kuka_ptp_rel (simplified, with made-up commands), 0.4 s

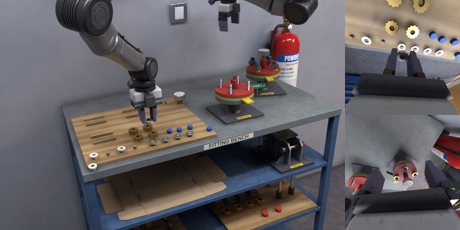R joints 8 22 -22 112 15 -108 0, 417 -242 291, 10 -13 -99, 43 -89 16, 94. L joints -34 49 -37 110 11 -55 47, 76 314 106, 0 0 -100, -7 -100 0, 26. Torso joints 716. Base. Camera -942 685 609, 83 -37 -42, -44 -90 -6

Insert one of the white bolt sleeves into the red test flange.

L: PTP_REL {A1 4.25, A2 -10.24, A3 -3.59, A4 6.29, A5 -5.96, A6 -15.27, A7 0.38}
L: GRIP(17.8)
